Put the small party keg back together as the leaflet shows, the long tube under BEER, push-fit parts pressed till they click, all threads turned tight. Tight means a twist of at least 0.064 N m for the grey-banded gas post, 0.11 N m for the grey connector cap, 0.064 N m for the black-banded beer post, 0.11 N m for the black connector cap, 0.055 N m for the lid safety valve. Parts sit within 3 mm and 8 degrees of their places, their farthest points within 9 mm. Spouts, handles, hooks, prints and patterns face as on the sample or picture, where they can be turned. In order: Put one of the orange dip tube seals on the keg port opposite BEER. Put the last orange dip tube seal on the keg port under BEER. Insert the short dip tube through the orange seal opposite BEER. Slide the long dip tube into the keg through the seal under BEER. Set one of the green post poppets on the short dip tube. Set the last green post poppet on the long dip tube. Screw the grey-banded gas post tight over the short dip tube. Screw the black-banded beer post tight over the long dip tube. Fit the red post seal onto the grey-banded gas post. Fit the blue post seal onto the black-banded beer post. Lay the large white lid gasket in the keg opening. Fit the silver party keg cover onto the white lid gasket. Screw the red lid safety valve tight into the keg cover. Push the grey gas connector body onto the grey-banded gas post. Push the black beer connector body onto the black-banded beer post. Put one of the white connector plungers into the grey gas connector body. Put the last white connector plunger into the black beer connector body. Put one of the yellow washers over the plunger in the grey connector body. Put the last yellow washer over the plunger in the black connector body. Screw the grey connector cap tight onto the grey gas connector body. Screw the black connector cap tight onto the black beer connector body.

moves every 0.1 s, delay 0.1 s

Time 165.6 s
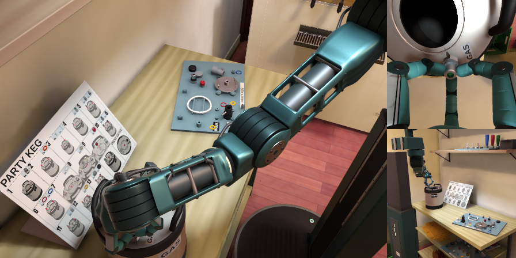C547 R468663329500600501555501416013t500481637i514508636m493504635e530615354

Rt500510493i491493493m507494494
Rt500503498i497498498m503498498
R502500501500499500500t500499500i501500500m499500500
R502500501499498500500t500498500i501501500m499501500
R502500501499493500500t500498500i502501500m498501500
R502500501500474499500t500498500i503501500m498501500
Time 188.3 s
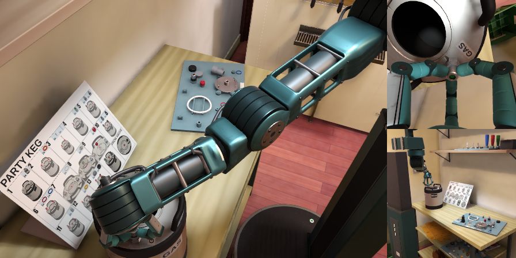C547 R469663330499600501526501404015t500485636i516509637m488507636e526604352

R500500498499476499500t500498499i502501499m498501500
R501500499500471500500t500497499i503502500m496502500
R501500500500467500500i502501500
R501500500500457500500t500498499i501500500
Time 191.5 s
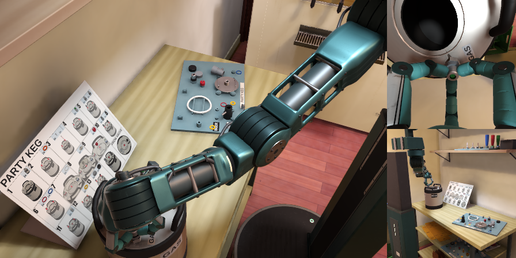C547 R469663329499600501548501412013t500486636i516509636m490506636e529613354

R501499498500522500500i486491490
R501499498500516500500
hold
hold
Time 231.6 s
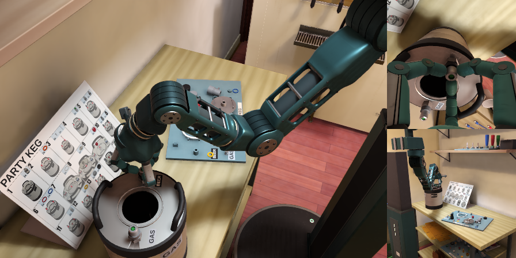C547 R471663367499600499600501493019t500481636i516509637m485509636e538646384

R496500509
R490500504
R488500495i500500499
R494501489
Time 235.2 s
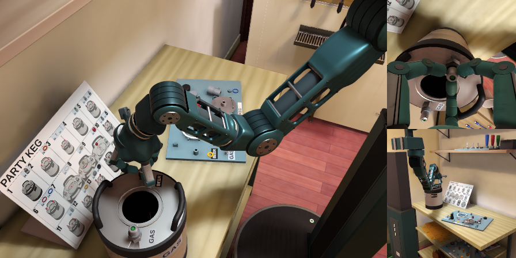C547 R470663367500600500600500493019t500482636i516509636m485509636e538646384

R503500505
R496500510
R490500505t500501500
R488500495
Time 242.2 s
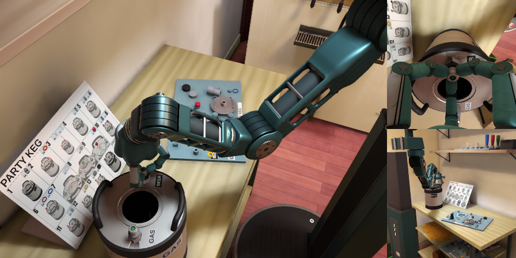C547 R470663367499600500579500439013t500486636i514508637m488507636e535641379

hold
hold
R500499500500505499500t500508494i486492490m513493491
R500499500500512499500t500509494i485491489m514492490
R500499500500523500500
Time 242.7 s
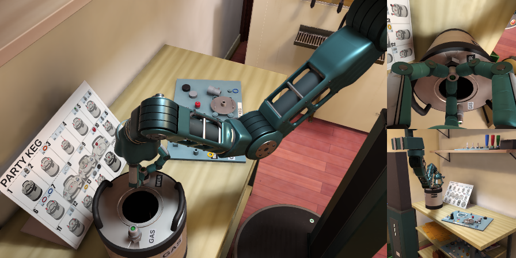C547 R470663367500600499576500435013t500486636i514508637m488507636e534640378

R500499500500529500500t500509493
R500499500501522500500
R499500500501510500500
hold
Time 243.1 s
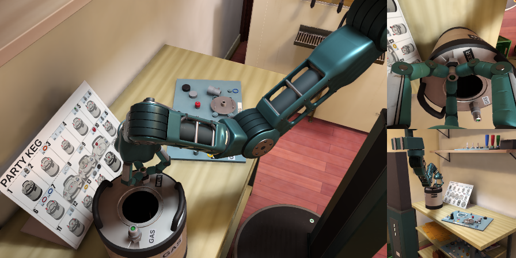C547 R470663367500600500553500416013t500487635i514508637m488507637e532637376

hold
Rt500507496i488493492m511494492
Rt500502499i496498498m504498498
Rt500499500i501500500m499500500
R499500499t500499500
R500500499t500498500i501501500m499501500
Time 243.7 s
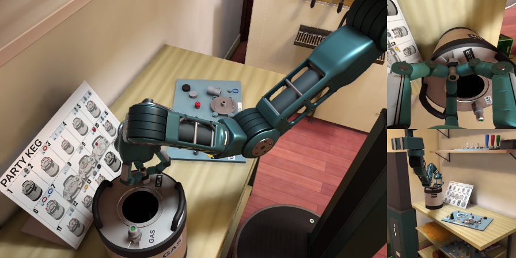C547 R470663367500600500553500415016t500485636i516509637m486508637e532637376

Rt500497500i502501500m498501500
Rt500494500i504503499m494503500
Rt500491500i508504498m492504499
Ri505503499
Ri502501500
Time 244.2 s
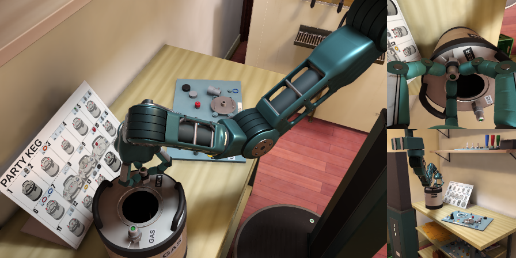C547 R470663367500600500553500415030t500477636i521512636m480511636e532637376

hold
hold
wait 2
R500499500500497500500
R500497500500481500500
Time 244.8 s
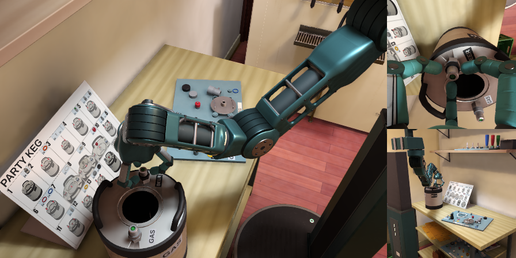C547 R470663367500600500554500416034t500475636i522513636m478513636e532637376

R500494501500466500500
R501487505500473500500
R501481512
R502484528499503500500
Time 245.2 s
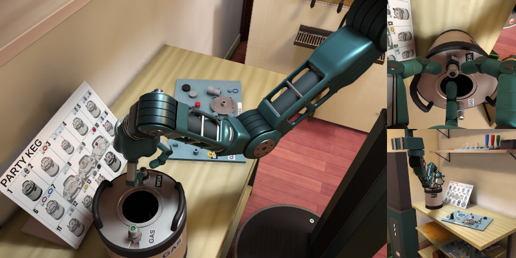C547 R470658369500600500578500437034t500475636i522513636m478513636e533639379

R503493544500508500500
R506506555500511500500
R509517557500511500500
R513525556500511500500
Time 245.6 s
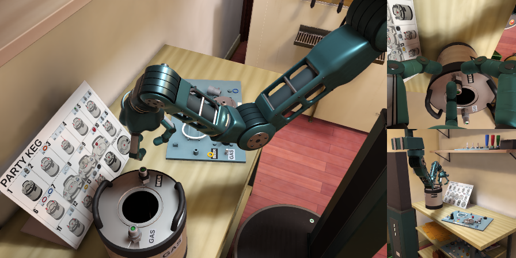C547 R472660389499600499569500428034t500475636i522513636m478513636e534644389

R515529554500511500500
R518531552500511500500
R520531551501511500500
R522530550501511500500
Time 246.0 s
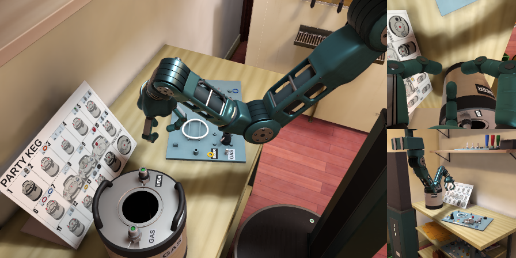C547 R479672410499600499557500418034t500475636i522513636m478513636e543652400

R525530549500511500500
R528530548500512500500
R530531546501512499500
R532530544501512499500
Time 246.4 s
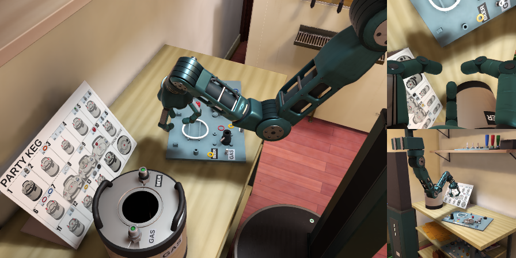C547 R489684430500600499542500409034t500475636i522513636m478513636e554659408

R535530542500512500500
R538530540500512500500
R540531538501512500500
R542531535501512500500
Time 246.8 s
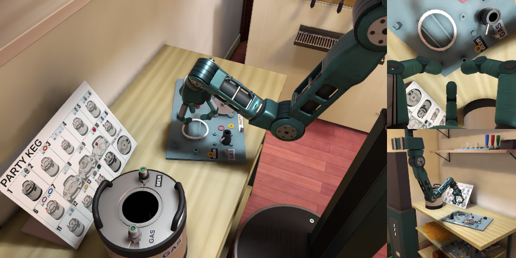C547 R504697447500600499527499404034t500475636i522513636m478513636e567664412

R544530532501513500500
R542529527501512500500
R536529522501510500500
R524529513500507500500
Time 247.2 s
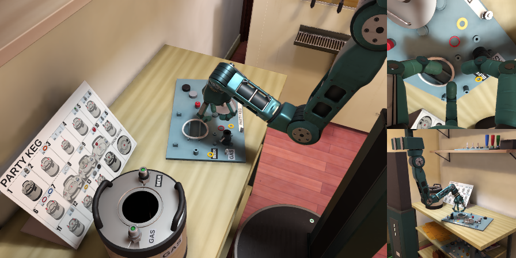C547 R521709459499600500510500401034t500475636i522513636m478513636e579667411

R512526506
R503516502
R500506500501500499500
hold
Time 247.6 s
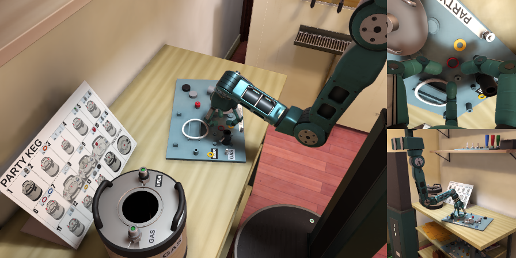C547 R524716461500600499507500400034t500475636i522513636m478513636e581667410

hold
R500509499500504500500t500502500i498499500m502499500
R501517498500507500500t500503499i497498498m503498498
R501520498500506500500t500501500i499499500m501499500
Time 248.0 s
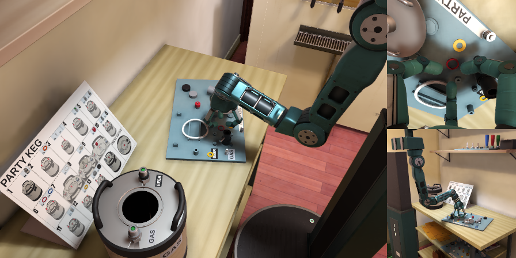C547 R524720460500600500502500400031t500477636i520512636m479512636e581667410

R500516499t500502499i497498498m503498498
R500509500t500499501i501500501m499500501
R500503500
Rt500499501
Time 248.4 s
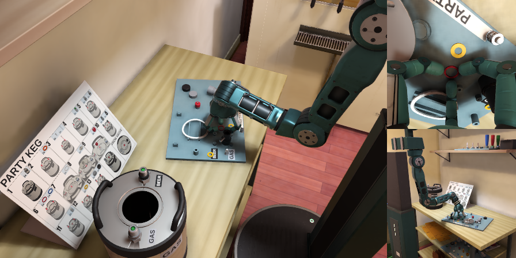C547 R524724460500600500500500400030t500477636i520511636m480512636e581667410

Rm500500501
Rt500503500i498499500m502499500
Rt500505500i496498500m504498500
Rt500505500m504498500
Rt500504500i496498500m504498500
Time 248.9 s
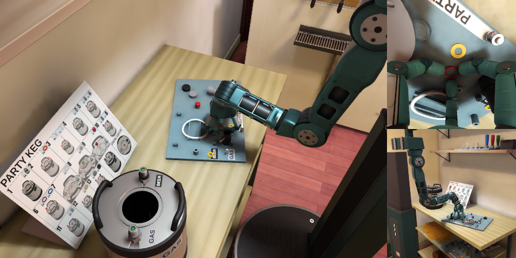C547 R524724460500600500500500400023t500481636i517510636m483510636e581667410

Rt500503500i496498500m504498500
Rt500503500i496498500m504498500
Rt500499500i499500500m501500500
Rt500501499i497498498m503498498
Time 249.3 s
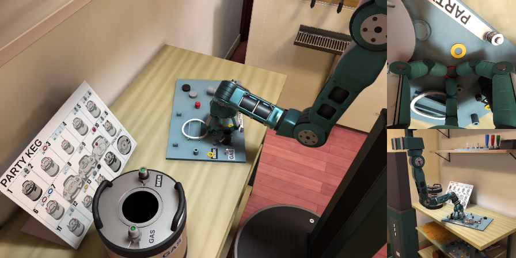C547 R524724460500600500500500400018t500483637i515509637m485509637e581667410

Rt500502497i495497496m505497496
Rt500502498
hold
hold
R497488499500499500500
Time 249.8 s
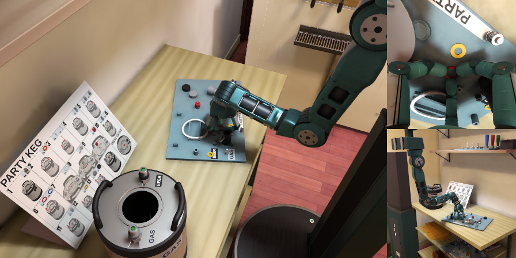C547 R524724460500600500500500400018t500483636i515509637m485509637e581667410

R492476497500497500500
R480467491500492500500
R470465484500487500500
R461464478500483500500
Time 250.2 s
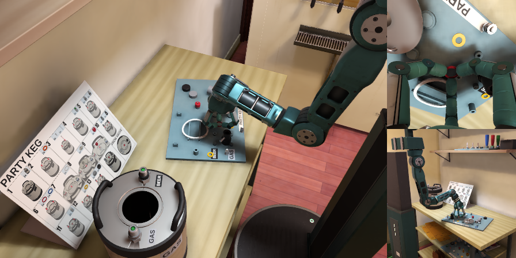C547 R519714458500600500508500400018t500483636i515509637m485509637e577666411

R457465473500481500500
R456466469500480500500
R457467466499480500500
R460468463499481500500
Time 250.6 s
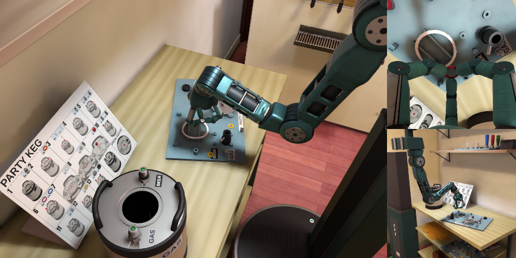C547 R502700446500600501534501406018t500483636i515509637m485509637e566664411

R462468461500481500500
R464468459500481500500
R466467457499482500500
R469467455499482500500
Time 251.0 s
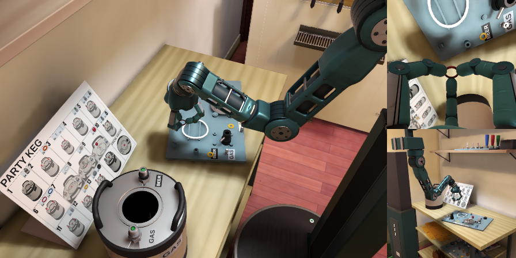C547 R487687430500600501558501418018t500483636i515509637m485509637e553659407

R472468453499482500500
R474468452500483500500
R476467451500483501500
R479467450499483501500
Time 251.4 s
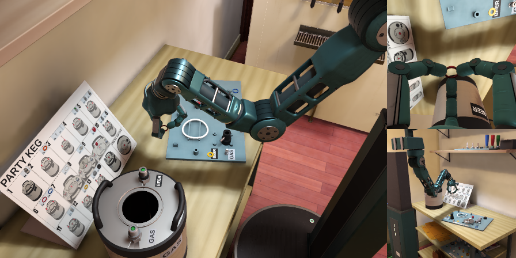C547 R476673410500600501576500435018t500483636i515509637m485509637e542652400

R482468449499483500500
R484469447499484500500
R486471445500484500500
R489476443500483500500
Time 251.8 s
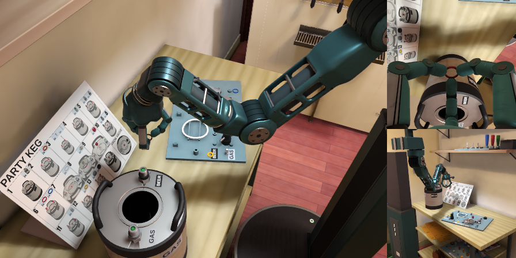C547 R469660389500600500589500455018t500483636i515509637m485509637e533643390

R491482441500482500500
R494487439499482500500
R497490437499482500500
R501492437499483500500
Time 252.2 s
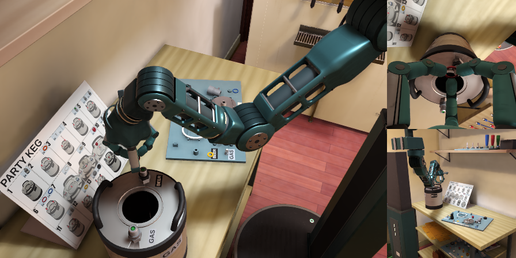C547 R466653364500600501598500479018t500483636i515509637m485509637e530636378

R503493438499483501500
R506493442499485501500
R507495448500486500500
R507500461500489500500
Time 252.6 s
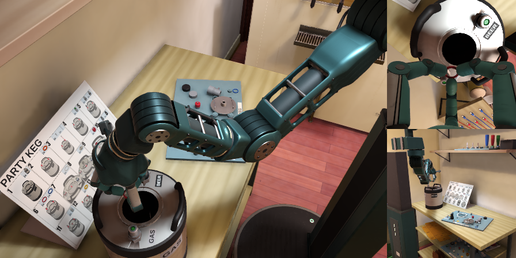C547 R468650339500600500600500502018t500483636i515509637m485509637e531630366

R505505475499493500500
R503505488499497500500
R501503496
hold
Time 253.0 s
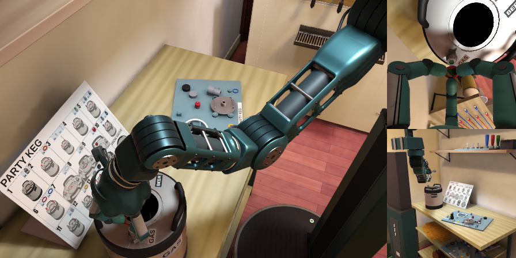C547 R470652330500600500599500511018t500483636i515509637m485509637e533629363

hold
R500509501m506497496
R500518501t500505498i492495494m509495494
R500524502i491495494
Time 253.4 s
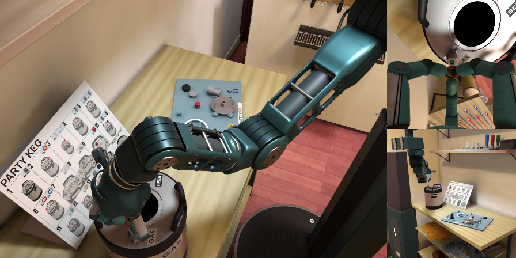C547 R470654330500600500599500511018t500483636i515509637m485509637e534631364

R500522501t500505497
R501519501
R500513500
R499508500m509495494
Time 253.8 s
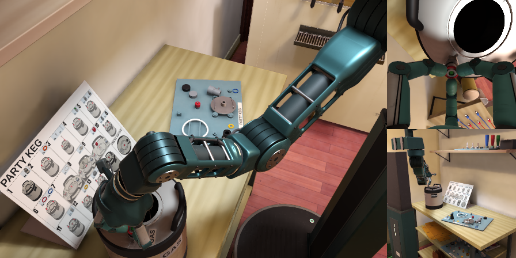C547 R470662330500600500599500511018t500483636i515509636m485509636e536635365

R499503500
hold
hold
R500504500
